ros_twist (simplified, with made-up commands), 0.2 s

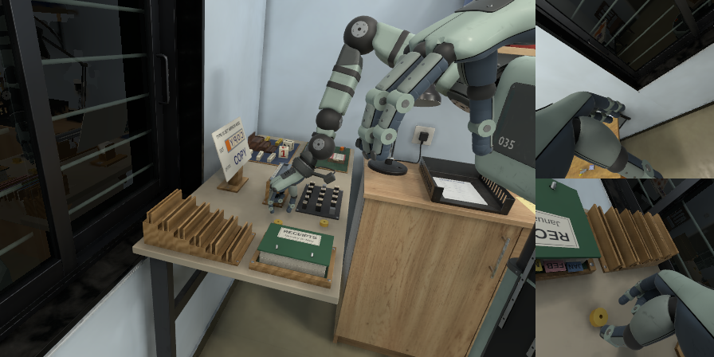R 467 -318 872, 0 0 -100, 100 7 0, 21, tips 13 16 105, 13 63 106, 5 36 62, -8 34 56. L 492 240 1245, 0 0 -100, -100 0 0, 81, tips 13 10 103, 18 -89 104, 3 -89 105, -11 -90 102. Base. Camera 661 472 1315, -17 -90 -40, -98 15 8

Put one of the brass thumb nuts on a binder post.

right_twist: {linear: {x: 0.000, y: 0.003, z: 0.001}, angular: {x: 0.00, y: 0.00, z: 0.00}}
right_gripper: {position: 0.020}
right_thumb: {thumb_x: 0.000, thumb_y: 0.000, thumb_z: 0.000}
right_index: {index_x: 0.000, index_y: 0.000, index_z: 0.000}
right_middle: {middle_x: 0.000, middle_y: 0.000, middle_z: 0.000}
right_ring: {ring_x: 0.000, ring_y: 0.000, ring_z: 0.000}
left_twist: {linear: {x: 0.000, y: 0.004, z: -0.001}, angular: {x: 0.00, y: 0.00, z: 0.00}}
left_gripper: {position: 0.081}
left_thumb: {thumb_x: 0.000, thumb_y: 0.000, thumb_z: 0.000}
left_index: {index_x: 0.000, index_y: 0.000, index_z: 0.000}
left_middle: {middle_x: 0.000, middle_y: 0.000, middle_z: 0.000}
left_ring: {ring_x: 0.000, ring_y: 0.000, ring_z: 0.000}
cmd_vel: {linear: {x: 0.000, y: 0.000}, angular: {z: 0.00}}
